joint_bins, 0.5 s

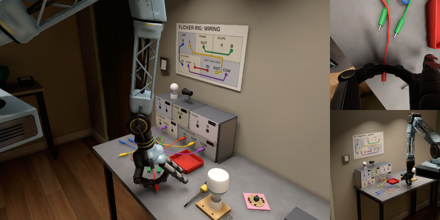R joints 30 57 6 130 22 -18 -12, 493 -211 24, 14 -11 -98, 79 -59 18, 0, tips 0 -13 157, 30 109 169, 0 8 159, -30 107 171. Torso joints 678. Base. Camera -19 -688 620, 71 59 -38, 64 -77 -1

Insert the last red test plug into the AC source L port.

126 119 126 132 129 133 128 0 128 125 130 128 128 128 128 132 132 128 123 131 128 128 128 128
